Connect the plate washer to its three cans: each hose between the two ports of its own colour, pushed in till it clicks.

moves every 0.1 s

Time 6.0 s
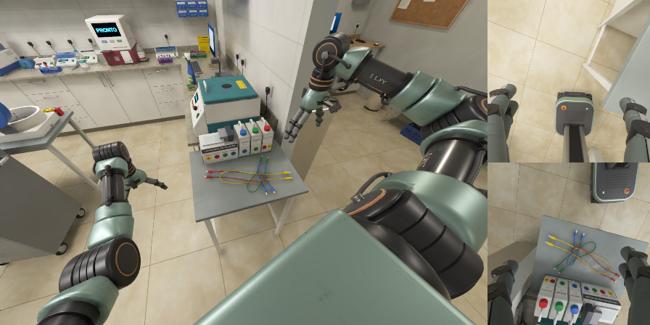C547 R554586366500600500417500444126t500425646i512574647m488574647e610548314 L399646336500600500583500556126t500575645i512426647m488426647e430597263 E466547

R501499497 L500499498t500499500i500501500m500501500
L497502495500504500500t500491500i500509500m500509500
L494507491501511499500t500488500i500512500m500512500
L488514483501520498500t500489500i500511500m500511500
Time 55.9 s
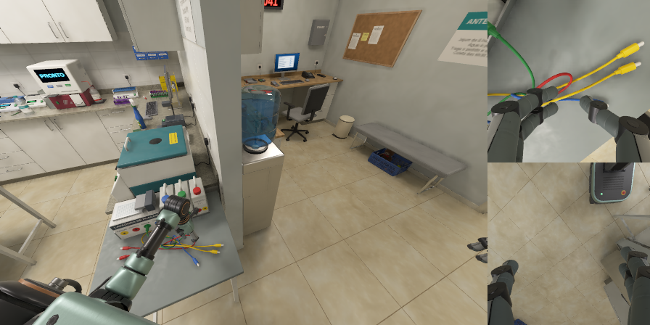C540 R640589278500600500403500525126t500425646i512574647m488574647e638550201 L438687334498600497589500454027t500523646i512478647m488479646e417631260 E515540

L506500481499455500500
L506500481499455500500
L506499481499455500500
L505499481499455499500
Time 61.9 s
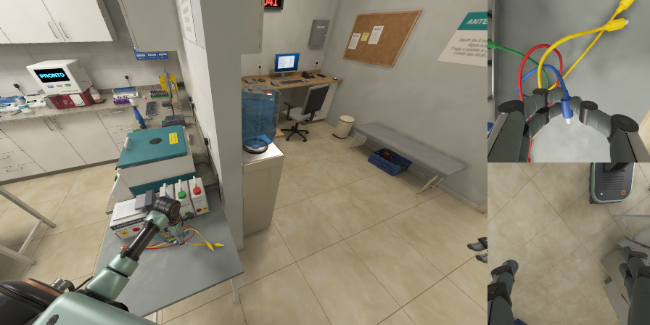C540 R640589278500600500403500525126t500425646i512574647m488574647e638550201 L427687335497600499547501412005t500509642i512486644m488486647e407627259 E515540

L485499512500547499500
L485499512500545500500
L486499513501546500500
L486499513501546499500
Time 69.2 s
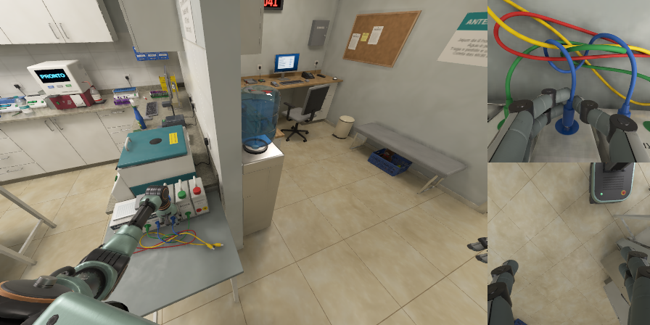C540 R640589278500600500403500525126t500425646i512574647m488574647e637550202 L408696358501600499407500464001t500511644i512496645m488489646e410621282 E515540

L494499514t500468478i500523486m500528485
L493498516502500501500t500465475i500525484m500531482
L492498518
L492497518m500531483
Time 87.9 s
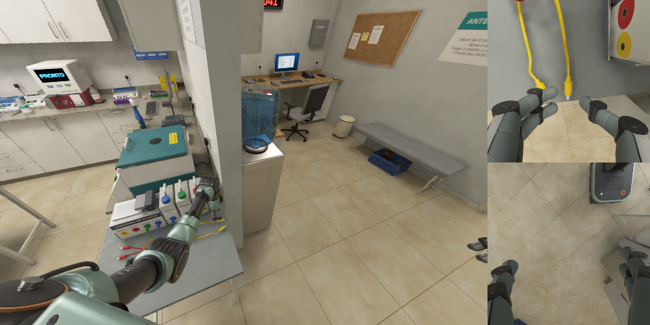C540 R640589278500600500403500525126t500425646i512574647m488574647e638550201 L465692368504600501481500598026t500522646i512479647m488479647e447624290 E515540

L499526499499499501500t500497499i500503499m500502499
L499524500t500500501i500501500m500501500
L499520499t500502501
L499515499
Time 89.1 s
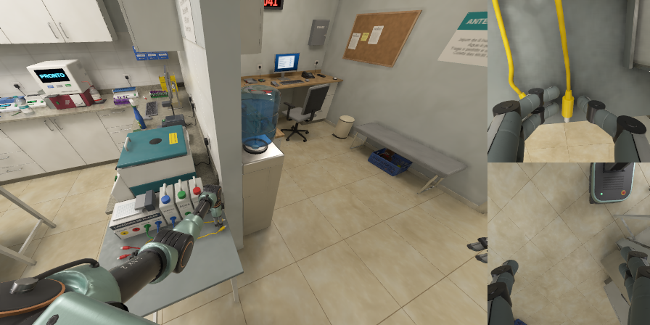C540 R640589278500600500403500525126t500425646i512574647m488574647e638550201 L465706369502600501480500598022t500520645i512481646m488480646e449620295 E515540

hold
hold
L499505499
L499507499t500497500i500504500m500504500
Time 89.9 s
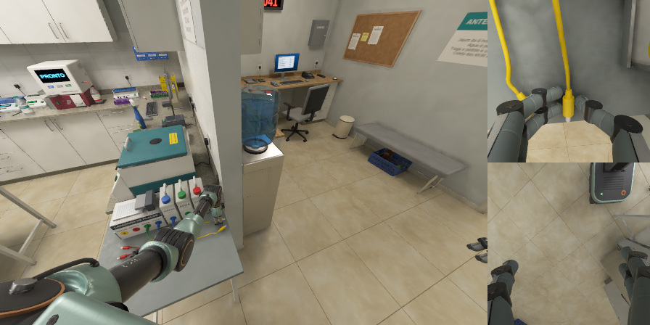C540 R640590278500600500403500525126t500425646i512574647m488574647e637550201 L465706370502600501480499598014t500516645i512485646m488486646e450620296 E515540

L499507496t500496500m500504500
Li500503500m500501500
Lt500501500i500503501m500499500
Li500503501
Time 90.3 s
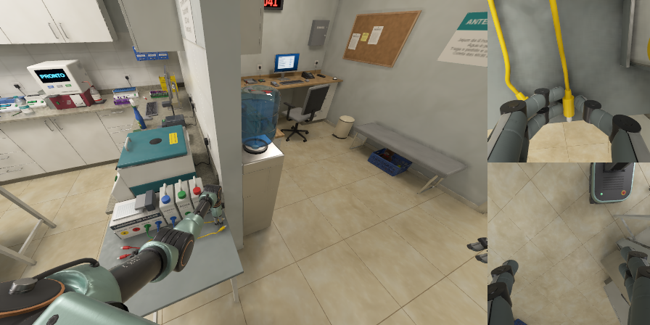C540 R640589278500600500403500525126t500425646i512574647m488574647e638550201 L465706370502600502480499598011t500515645i512488646m488486646e450620296 E515540

Li500504500
Li500504501
Lt500501501
Lt500494498i500503499m500505499
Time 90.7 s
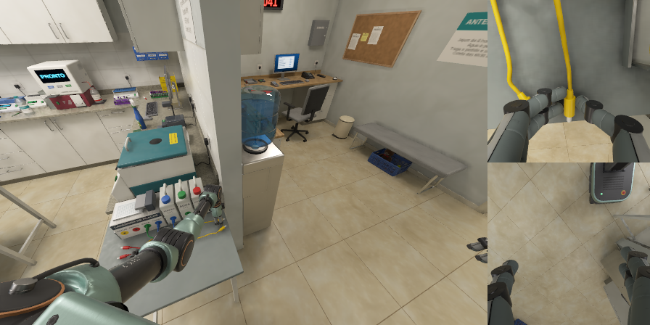C540 R640590278500600500403500525126t500425646i512574647m488574647e637550202 L465706370502600501480499598012t500517645i512490646m488486646e450620296 E515540

Lt500478490i500514493m500517493
Lt500466479i500524486m500527486
Lt500464476i500527484m500528484
L498504496
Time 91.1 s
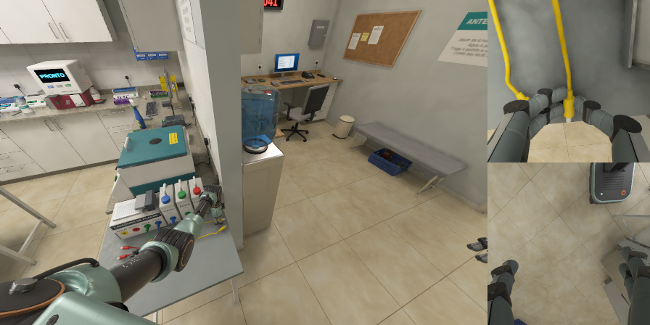C540 R640589278500600500403500525126t500425646i512574647m488574647e637550201 L465706369502600501480499598006t500513643i512491645m488489645e450620296 E515540

L498495496
L498482496499499499500t500466478
L497464498500493499500
L494454498500484500500
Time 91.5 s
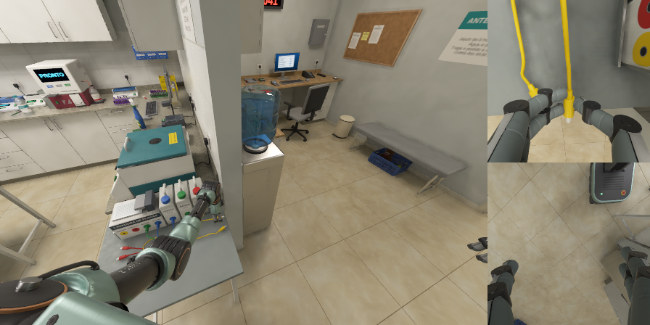C540 R640589278500600500403500525126t500425646i512574647m488574647e638550200 L465696368503600501473500596006t500513643i512491645m488489645e448623291 E515540

L491462496500474500500
L489475496500465500500
L488489496500460499500
L488496497500459499500
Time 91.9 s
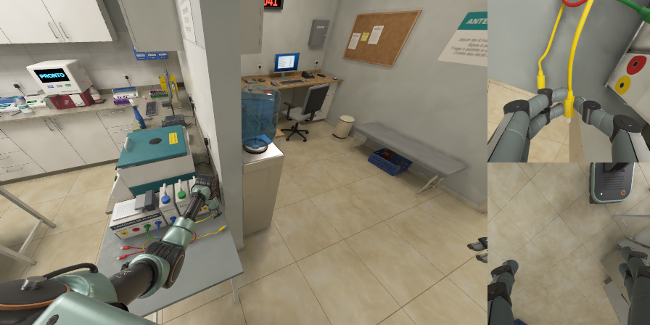C540 R640589278500600500403500525126t500425646i512574647m488574647e638550201 L460687367502600503429500570006t500513643i512491645m488489645e444625288 E515540

L488499497500458500500
L488499497500458500500
L488500496500458500500
L488500496500458500500
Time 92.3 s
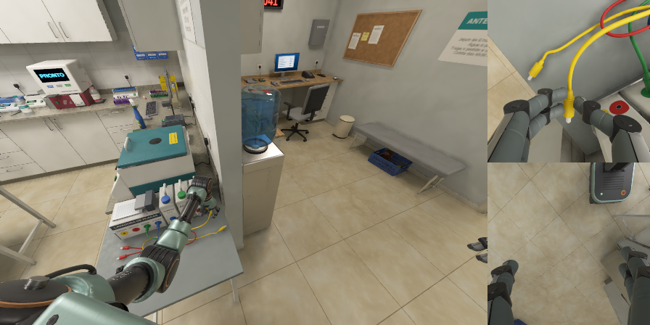C540 R640589278500600500403500525126t500425646i512574647m488574647e638550201 L456687366500600504401500516006t500513643i512491645m488489645e441626285 E515540

L488499497500459500500
L488501497501462500500
L490509500501471500500
L492516504500481500500
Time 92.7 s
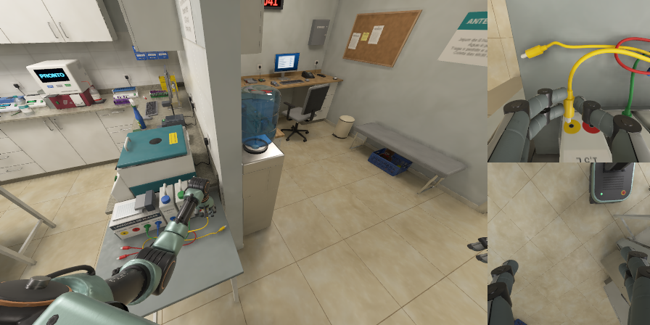C540 R640589278500600500403500525126t500425646i512574647m488574647e638550201 L452690366498600504405500468006t500513643i512491645m488489645e438627284 E515540

L494516507500491500500
L495514508500497500500
L497508505
hold
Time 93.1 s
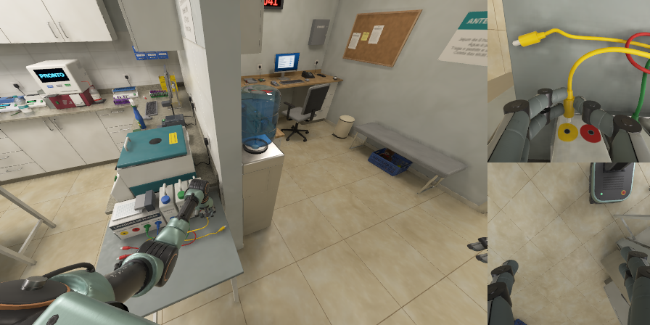C540 R640589278500600500403500525126t500425646i512574647m488574647e638550200 L450695368498600504407499463006t500513643i512491645m488489645e439625288 E515540

hold
hold
L497500504500501499500
L496501508499502499500
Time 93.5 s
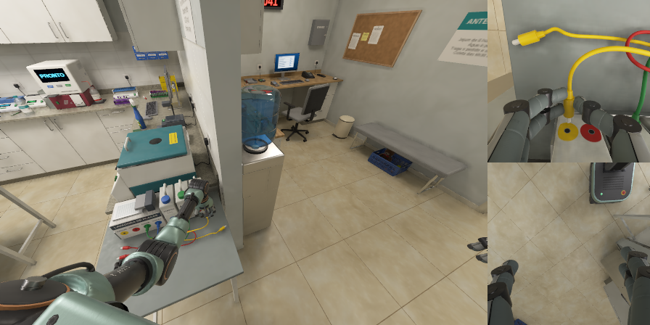C540 R640589278500600500403500525126t500425646i512574647m488574647e638550201 L450695370499600504407500464006t500513643i512491645m488489645e439624289 E515540

L495501510
L495500508
L495499507
L496498507
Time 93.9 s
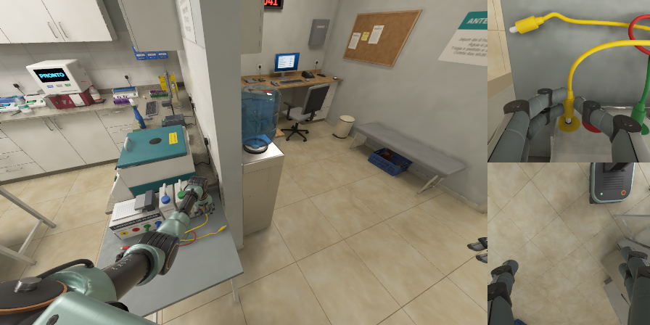C540 R640589278500600500403500525126t500425646i512574647m488574647e638550200 L448695373499600503406500465006t500513643i512491645m488489645e439621293 E515540

L496499507
L496499507
L496498507
hold
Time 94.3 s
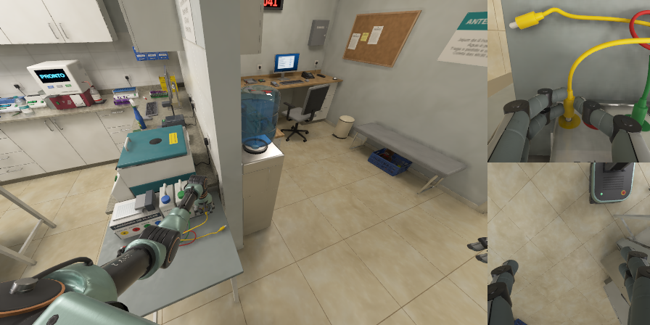C540 R640589278500600500403500525126t500425646i512574647m488574647e637550201 L447695375499600502406500465006t500513643i512491645m488489645e440619297 E515540

hold
hold
L496498506
L497499505
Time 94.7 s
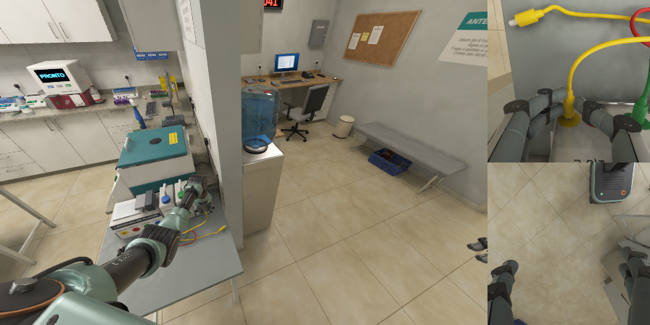C540 R640589278500600500403500525126t500425646i512574647m488574647e637550201 L447695376499600502406500465006t500513643i512491645m488489645e440618297 E515540

hold
hold
hold
hold
L496498508
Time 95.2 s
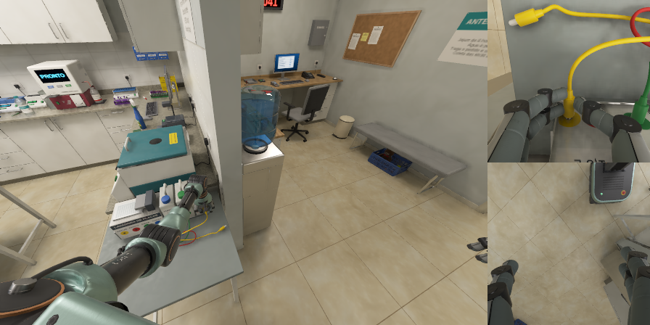C540 R640589278500600500403500525126t500425646i512574647m488574647e637550201 L447695376499600502406500465006t500513643i512491645m488489645e440618298 E515540

L495498511
L494498513
L493498515
L492498517
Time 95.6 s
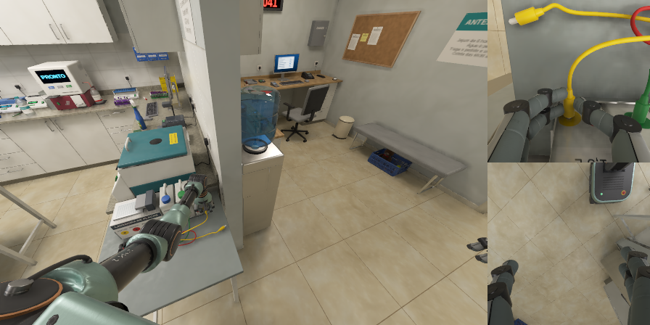C540 R640590278500600500403500525126t500425646i512574647m488574647e637550203 L447696378499600501406500465006t500513643i512491645m488489645e440616302 E515540

L491497519
L492498518
hold
L495497512
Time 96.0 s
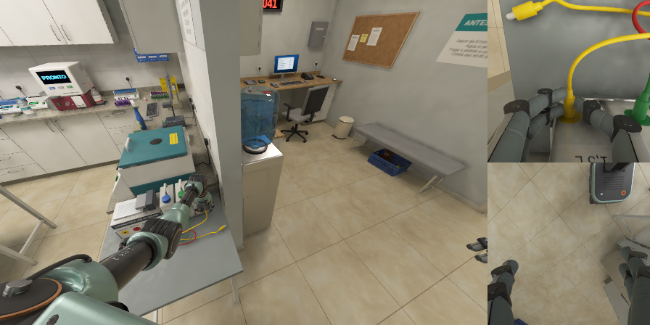C539 R640590279500600500403500525126t500425646i512574647m488574647e637550204 L446696380498600503406499465006t500513643i512491645m488489645e440615304 E515540

L497497506
L499498501
L500498497
L501498497
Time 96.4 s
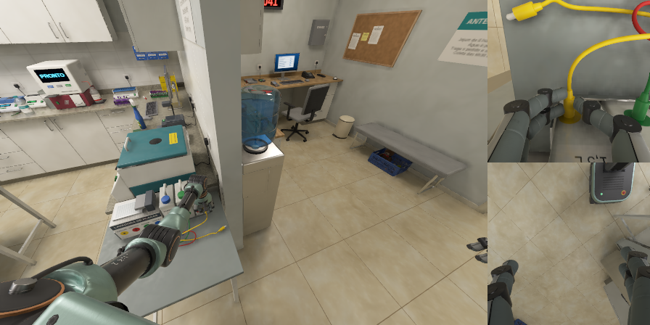C540 R640589278500600500403500525126t500425646i512574647m488574647e638550201 L447695376498600504406500465006t500513643i512491645m488489645e440619297 E515540

L500498497
hold
hold
L500499498t500467478m500527485
